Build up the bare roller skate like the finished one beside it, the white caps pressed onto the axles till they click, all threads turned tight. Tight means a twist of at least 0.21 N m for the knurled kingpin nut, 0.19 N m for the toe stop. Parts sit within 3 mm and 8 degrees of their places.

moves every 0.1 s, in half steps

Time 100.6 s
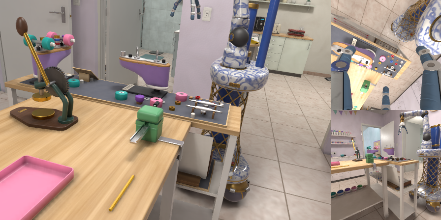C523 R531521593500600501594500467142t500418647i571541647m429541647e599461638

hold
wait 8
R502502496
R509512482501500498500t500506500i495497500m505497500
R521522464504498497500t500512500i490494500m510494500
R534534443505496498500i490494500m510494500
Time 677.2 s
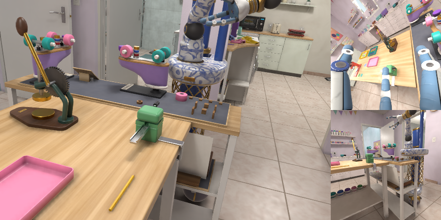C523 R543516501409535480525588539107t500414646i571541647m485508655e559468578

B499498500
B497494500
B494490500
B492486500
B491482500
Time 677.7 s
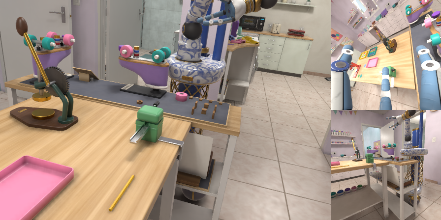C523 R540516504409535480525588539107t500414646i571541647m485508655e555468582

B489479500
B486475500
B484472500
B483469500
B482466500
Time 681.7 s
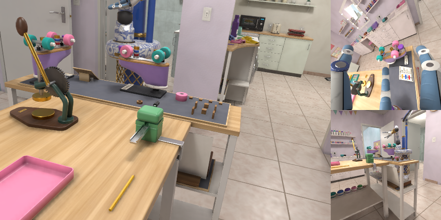C523 R432516610409535480526588539107t500414646i571541647m485508655e448468687

E623472
E637469
E637469
E625472
E600477
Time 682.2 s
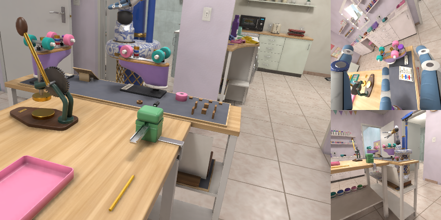C523 R432516610409535480526588539107t500414646i571541647m485508655e448468687

E566485
hold
hold
hold
hold
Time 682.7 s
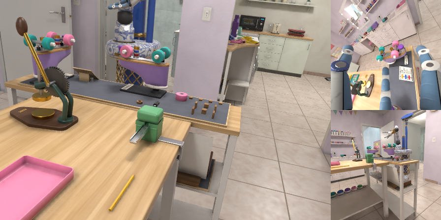C523 R432516610409535480526588539107t500414646i571541647m485508655e448468687

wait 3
R500502500
R500508500e500508500
R500516500e500518500
R500524500e500528502
R500532500e500534502
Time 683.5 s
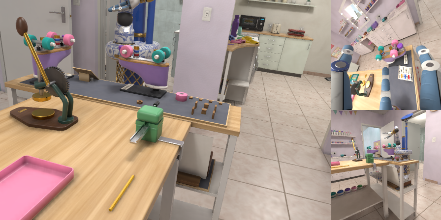C523 R432520610409535480526588539107t500414646i571541647m485508655e448472687

R500540500e500538500
R500548500e500540498
R498548500e500542498
R498544500e500542500
R500540502e500542500
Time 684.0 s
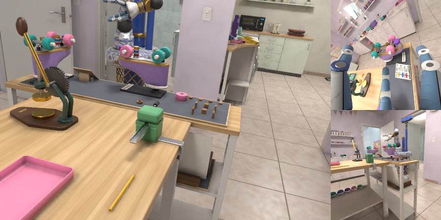C523 R432532610409535480526588539107t500414646i571541647m485508655e448483687

R502542502e500542500
R500542500e500542500
R498538500e500540500
R500540500e500540500
R500538500e500540500
